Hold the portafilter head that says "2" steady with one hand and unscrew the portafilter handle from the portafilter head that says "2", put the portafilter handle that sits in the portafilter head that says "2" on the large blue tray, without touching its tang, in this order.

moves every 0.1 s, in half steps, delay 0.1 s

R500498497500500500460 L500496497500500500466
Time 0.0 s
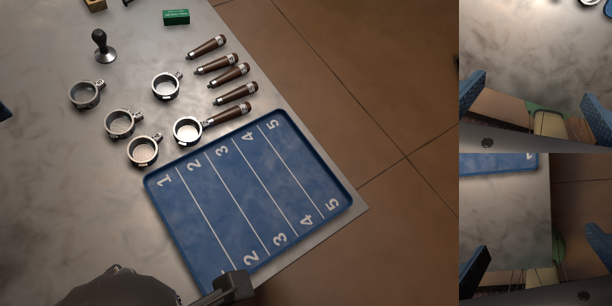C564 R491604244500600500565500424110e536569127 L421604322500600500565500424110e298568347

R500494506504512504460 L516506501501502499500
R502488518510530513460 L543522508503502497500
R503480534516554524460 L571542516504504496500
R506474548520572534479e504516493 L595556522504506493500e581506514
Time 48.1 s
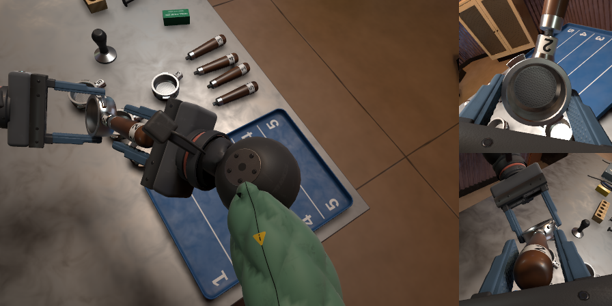C564 R474598306424542550535462586042e532565153 L459619322593532515492559420069e287593349

R503498503428576563500e466410489
R504496501433572561500
R503498500457548539500
hold
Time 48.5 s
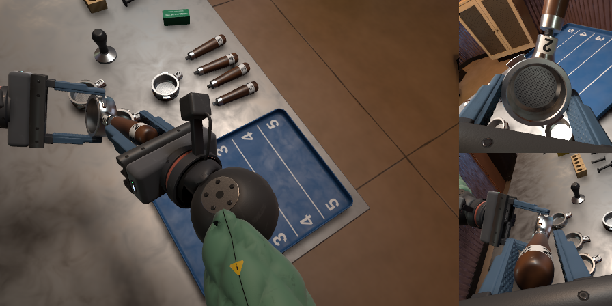C564 R475597308438541567578527556042e526546148 L459619322593532515492559420069e287593349

R504500496496504501500
R503496497500500500500
hold
R497496497501500499460
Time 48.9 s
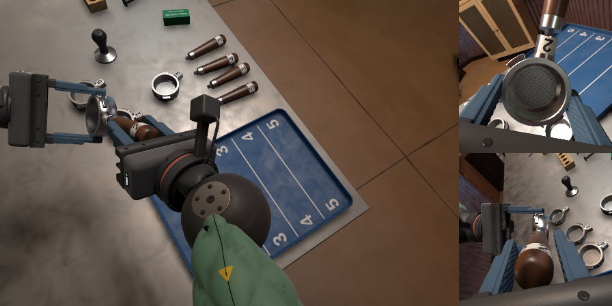C564 R476598308441542569580536547042e524542147 L460619322593532515492559420069e287593349

R499496496500500500460
R499496496500500500460
hold
R500496497500500500490
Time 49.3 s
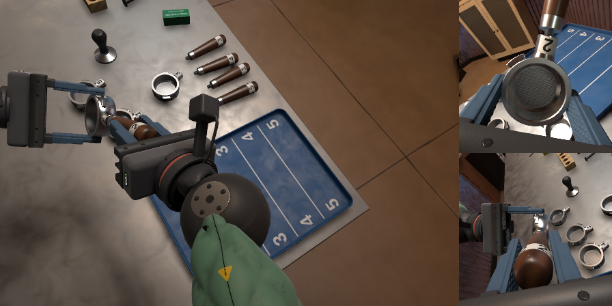C564 R475598308441542569580536547029e524543147 L459619322593532515493559420069e287593349

R500498497500500500490
R499496496506494494490
R494496494531468474500
R493496493556440451500
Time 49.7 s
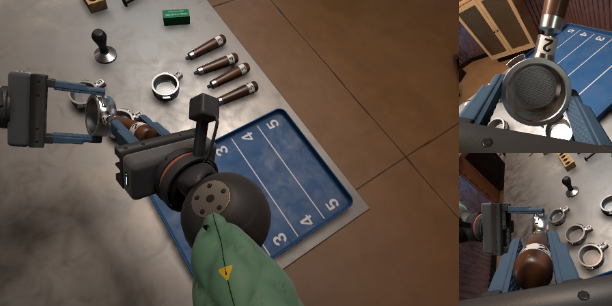C564 R475598308440542569580535549029e524543147 L459619322594532515493559420069e287593349

R497498492570426439500
R497498492572422437500
R496500490574422438500
R493500490575422436500e511570552
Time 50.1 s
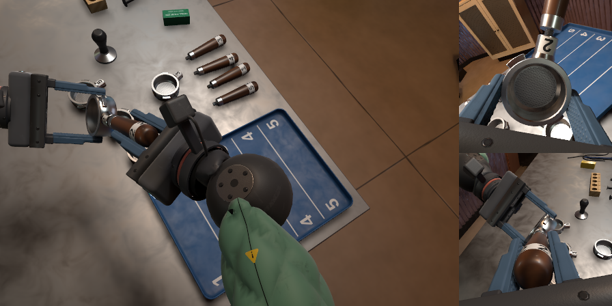C564 R475598307427541554550478584029e531561151 L460619322593532516493559420069e287593349

R494500492575424436500
R497500492575424436500
R501502493574424438500
R504502493575422436500e494522547
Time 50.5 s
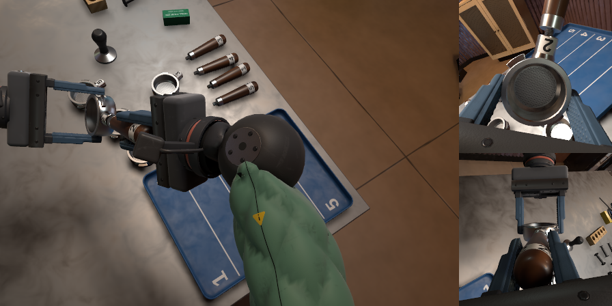C564 R474598305423553536482429568029e533571159 L459619323593532516493559420069e287593349

R503502494574424438500
R501500496574422438500
R503500497571424438500
R504500499572422437500e500518514 L501496496
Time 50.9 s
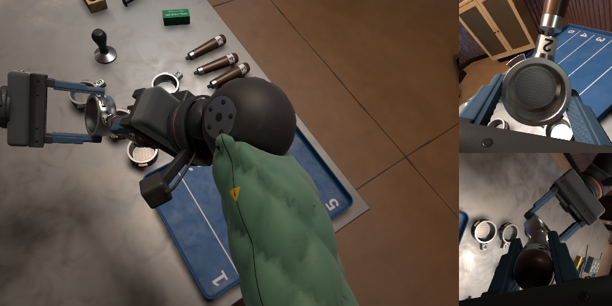C564 R475600305435570528427432502029e532573164 L459619323594532515493559420069e287593349

R506500500574422438500
R506498500573422439500
R504498501571422438500e508530494
R503496503572422437500
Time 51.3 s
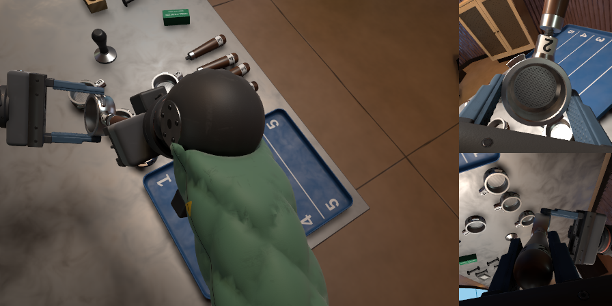C564 R476600305453580536425485435029e533576164 L459619323594532515493559420069e287593349

R500494503570424439500
R500492503572420437500e515558481
R501490501571422438500e514562483
R500490500571424438500e514568480
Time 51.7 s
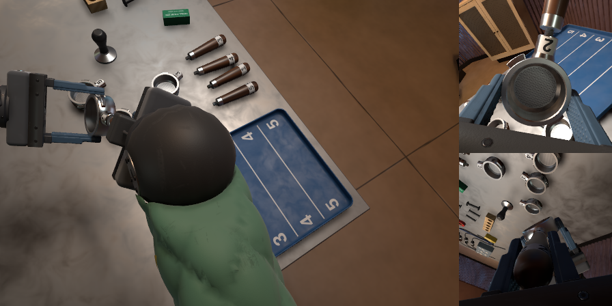C564 R477600307465576555478550416029e536584158 L459619322594532515493559420069e287593349

R499490499567428439500
R496488499564430442500
R496488499561434445500
R497490497559436448500
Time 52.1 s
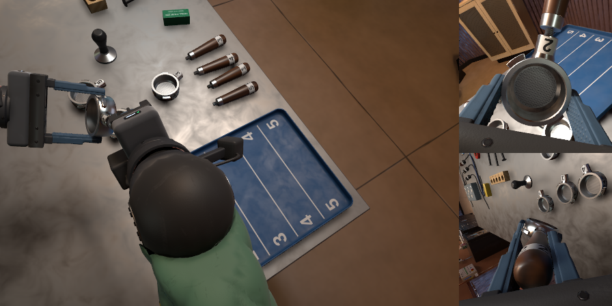C564 R477599307462561569544578455029e538597154 L459618322594532515493559420069e287593349

R497492497550446457500
R499494496532466473500
hold
hold
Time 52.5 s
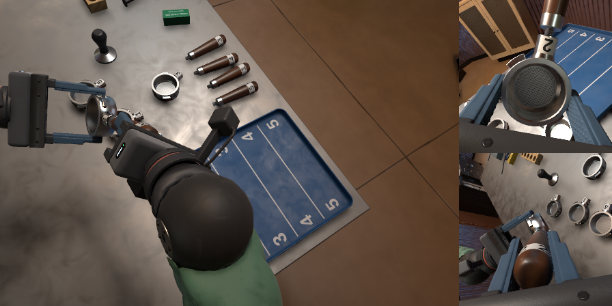C564 R477598308452550572574567503029e538611153 L460619322594532515493559420069e287593349

R499494496500500500513
hold
hold
R501498496501500501500
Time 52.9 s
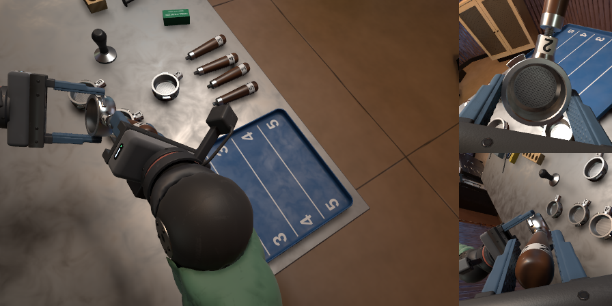C564 R477597308452550572575566504042e538610154 L459619322593532515493559420069e287593349

hold
R500498494487514513500e500482503
R501498496465538530500
R503498494450556543500
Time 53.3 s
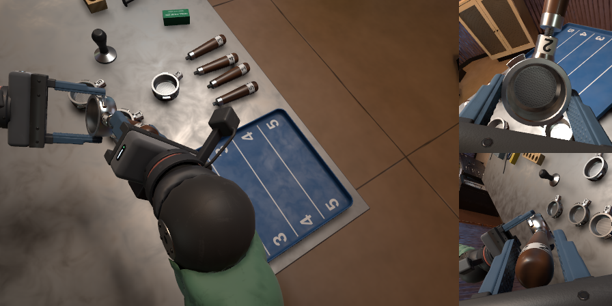C564 R477598307453550572572569500042e539609153 L460619322593532515492559420069e287593349

R501500493446562548500
R501502493443564550500
R503502491439570555500
R503502491434574556500e485432533
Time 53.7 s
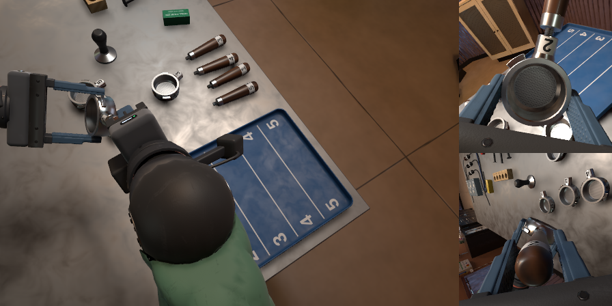C564 R477598307464563569536577447042e538594153 L459619322593532515493559420069e287593349

R504498490430576558500e482434538
R498496490427576561500e480440544
R497498489427578561500
R497498489426578559500
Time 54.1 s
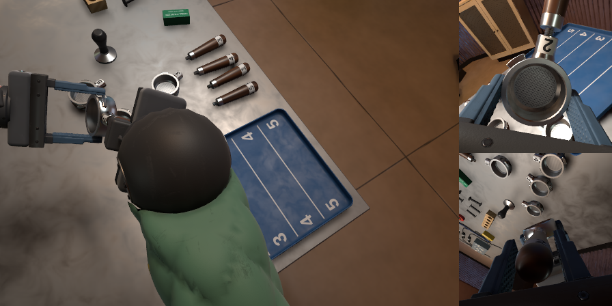C564 R478599306466579551470543415042e535580159 L459619322593532515492559420069e287593349

R498496490426576559500
R497494492426576562500
R494494492425576564500e488496536
R494492492426574562500e491500530
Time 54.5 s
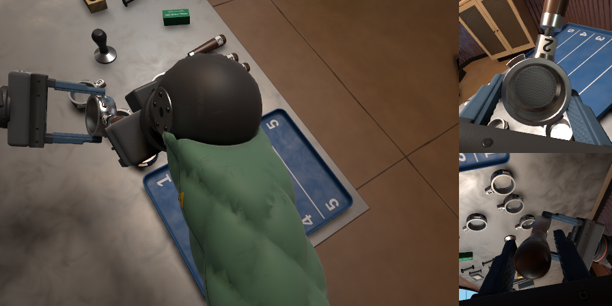C564 R477599304452583529422476442042e532574166 L459619322593532515492559420069e287593349

R494490494426574562500e496510518
R496492496426574562500e500516511
R497492497425574564500e504518501
R499492499428572563500e510524487
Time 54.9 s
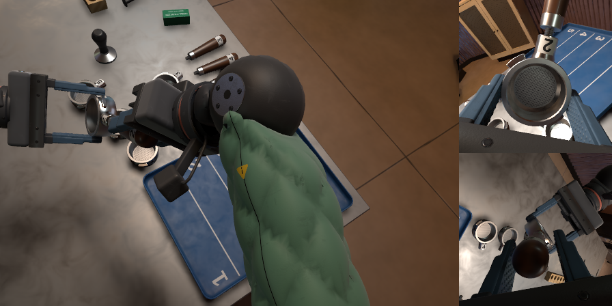C564 R476598304430568520432427511042e531573167 L459619322593532515492559420069e287593349

R499492499428574566500e512522476
R501492499428576566500e514516463
R501490499426576568500e513508455
R501490499430574566500e510496452
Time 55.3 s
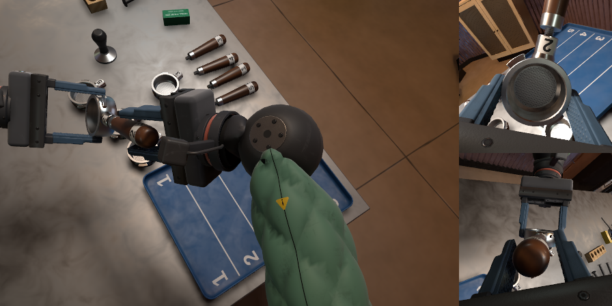C564 R476597304416544532492432573042e533575160 L460619322593532515492559420069e287593349

R501494501429576568500e506482448
R503496500430576566500
R503496500430576566500
R504496499432576565500
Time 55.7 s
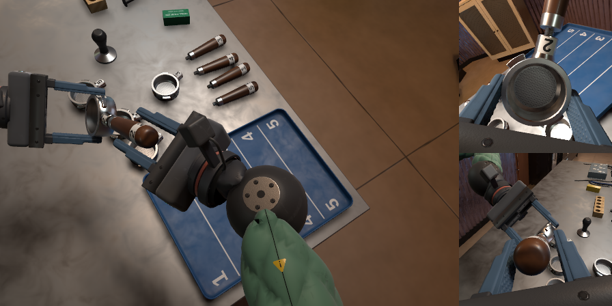C564 R477596305424528558557486581042e535570147 L459619322593532515492559420069e287593349

R506496497446562553500
R503496497472532526500
hold
R501500499500500500500
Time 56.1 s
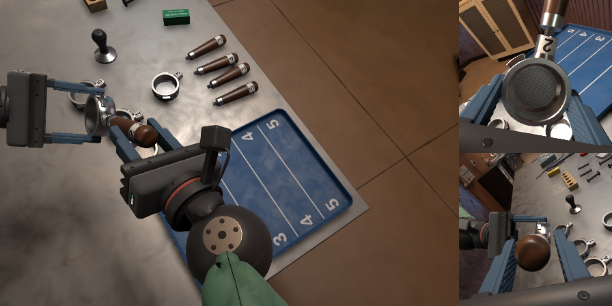C564 R477596305442528576580536548042e531555140 L459619322593532515493559420069e287593349

hold
hold
R497494494
hold
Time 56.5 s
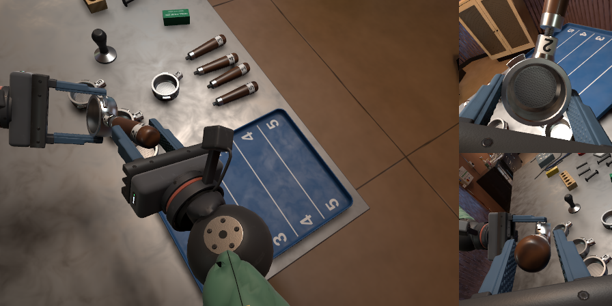C564 R478596305442528576580536548042e531555140 L460619322593532515492559420069e287593349

R500496494
hold
hold
hold
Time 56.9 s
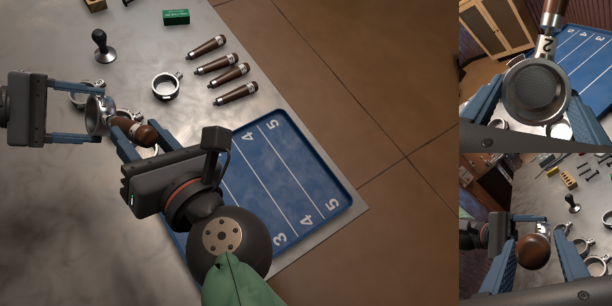C564 R478596305442528576580536548042e531555140 L459619322593532515492559420069e287593349

R499496496
R499496496500500500460
R499496496500500500460
R500496497500500500460
hold
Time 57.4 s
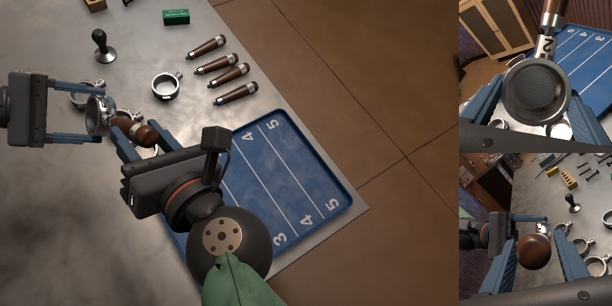C564 R478596305442528576580536548042e531555140 L459619322593532515492559420069e287593349

hold
hold
R499498496500500500462
hold
R499498496504496496500
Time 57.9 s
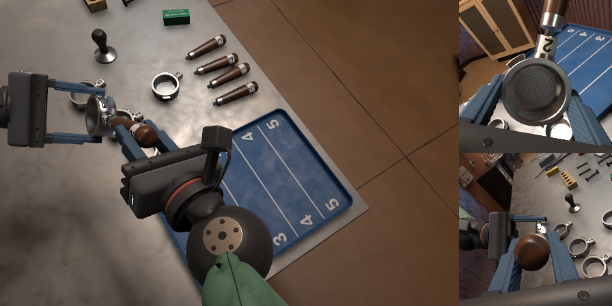C564 R478596305442528576580536548029e530555140 L459619322593532515492559420069e287593349

R497496497526472475500e519556524
R496496496553444454500
R499498496568428441500
R500500494574424438500e515592570
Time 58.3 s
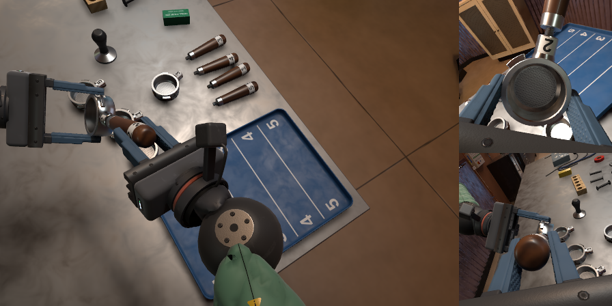C564 R477595305432526569573513567029e534564142 L459619322593532516493559420069e287593349

R496498493575422436500
R494498492575424436500
R494498492574424435500
R498498493575422436500
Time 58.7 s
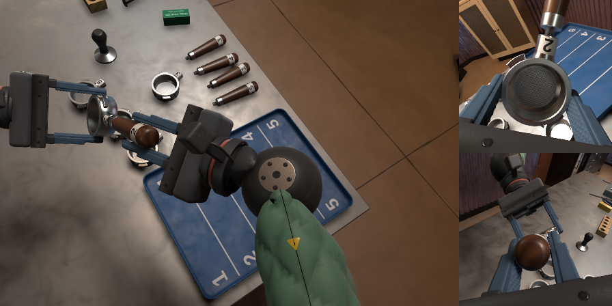C564 R477596304414533540520450584029e535577155 L460619323593532516493559420069e287593349

R500500494575422436500e479502577
R501500496575422436500
R501498496575424436500 L501496496500502500500
R501498496575422436500
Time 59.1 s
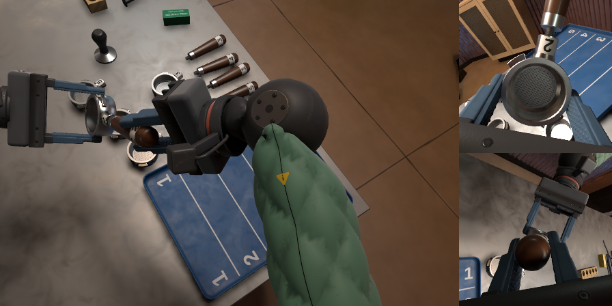C564 R477597303420558516452422540029e532577168 L459619323594532515493559420069e287593349

R501498496572422437500e486484526
R500496497572422437500
R501496499572422437500
R501496499574420438500e505504489
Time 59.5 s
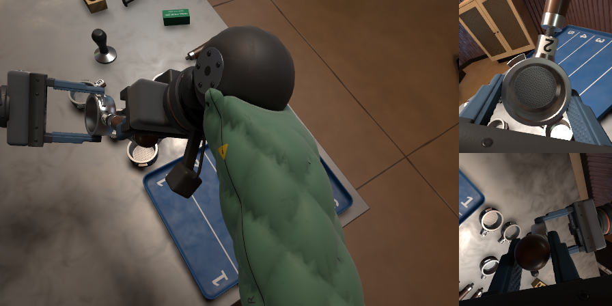C564 R478597303446583516418452468029e529572171 L459619323594531515493559419069e286594349

R503496500574418435500
R503494500572422437500
R501494499571424438500e521534459
R501492499574420438500
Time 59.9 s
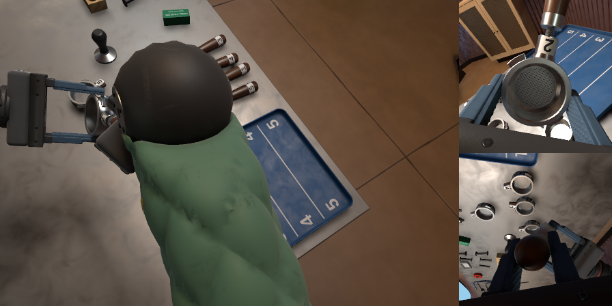C564 R479597304472588537445517418029e532573164 L459619323594532515493559420069e287593349

R501492499571422438500
R501492499571424438500e523570453
R500490497570428439500e522576452
R500490497566432444500e519584457
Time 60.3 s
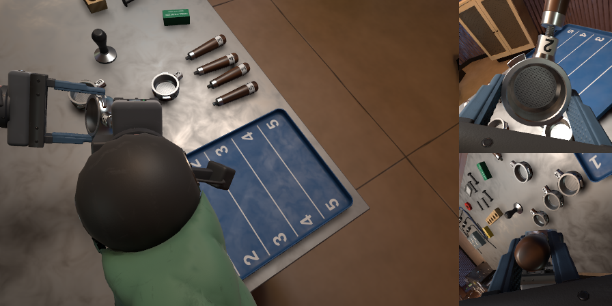C564 R479597304480572567512569429029e537583153 L459619322594532515492559420069e287593349

R499492496560438449500e512584473
R500494497552444455500
R497494497547448460500
R497496497538460467500
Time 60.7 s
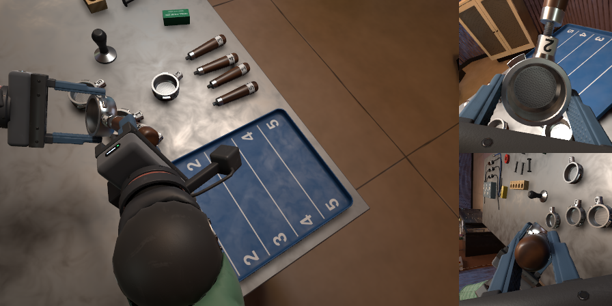C564 R479595304468549581562575478029e540598145 L460619322594532515492559420069e287593349

R500496497522480483500
hold
hold
hold
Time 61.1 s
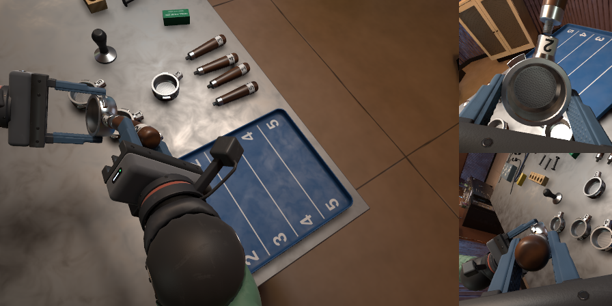C564 R479595304460540583574567504029e540607143 L460619322594532515492559420069e287593349

hold
hold
R501500499
hold
hold
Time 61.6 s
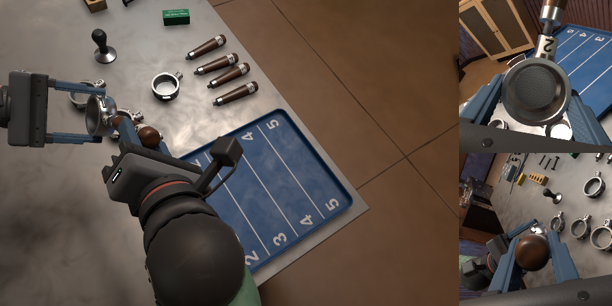C564 R479595304460540583574567504029e540607144 L460619322594532515492559420069e287593349

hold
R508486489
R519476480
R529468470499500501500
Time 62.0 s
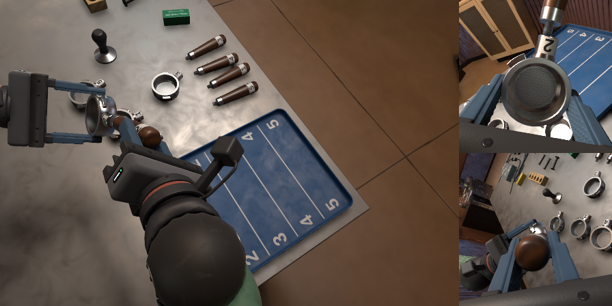C564 R480595304460540583574567504029e540607143 L459619323594532515492559420069e287593349

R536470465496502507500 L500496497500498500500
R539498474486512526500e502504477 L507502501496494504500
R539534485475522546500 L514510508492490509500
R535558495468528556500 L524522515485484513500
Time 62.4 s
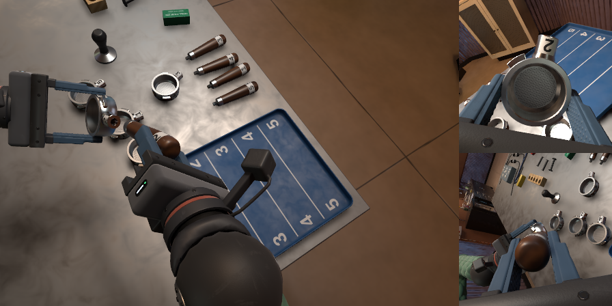C564 R487591299460541582569572498029e541606137 L460619323593533516493558419069e288593349

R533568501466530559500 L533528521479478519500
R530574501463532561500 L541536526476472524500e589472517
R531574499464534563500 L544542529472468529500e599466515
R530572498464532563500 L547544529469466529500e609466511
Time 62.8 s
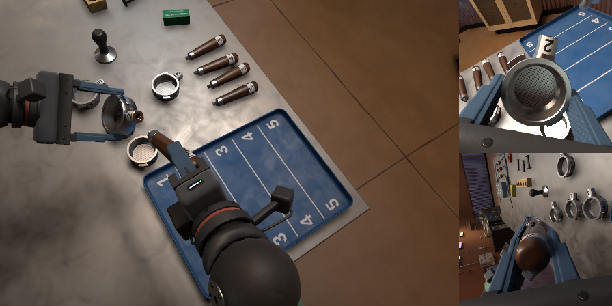C564 R494605299459544580530589467029e541609134 L467626328585548523499546411069e300589351

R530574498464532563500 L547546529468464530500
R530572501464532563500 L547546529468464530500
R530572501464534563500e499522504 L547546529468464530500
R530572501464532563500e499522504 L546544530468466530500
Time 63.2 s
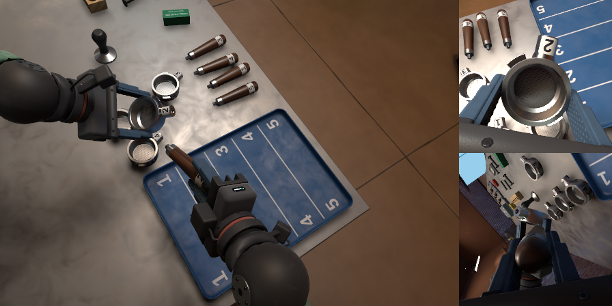C564 R500621299458545578480580443029e541613132 L477636334565570529514526404069e320583353

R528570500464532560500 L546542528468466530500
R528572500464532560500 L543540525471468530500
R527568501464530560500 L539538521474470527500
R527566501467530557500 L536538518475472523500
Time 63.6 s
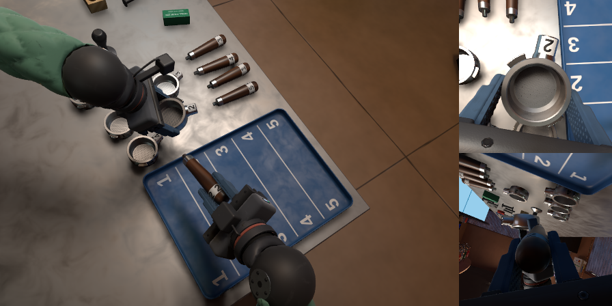C564 R507637300455546577438545436029e540616131 L486646341541588523534509406069e340581352

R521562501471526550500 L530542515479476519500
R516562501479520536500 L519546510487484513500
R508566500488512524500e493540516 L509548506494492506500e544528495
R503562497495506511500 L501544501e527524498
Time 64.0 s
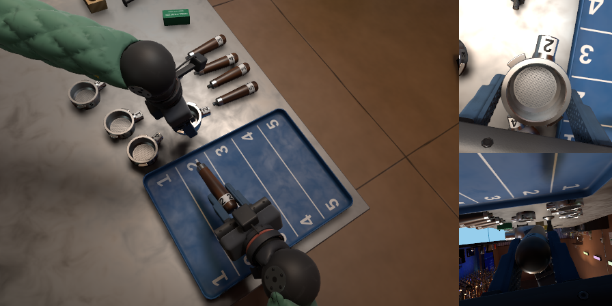C564 R512651301453545575417506444029e540622132 L493656344524596515548501412069e354584350

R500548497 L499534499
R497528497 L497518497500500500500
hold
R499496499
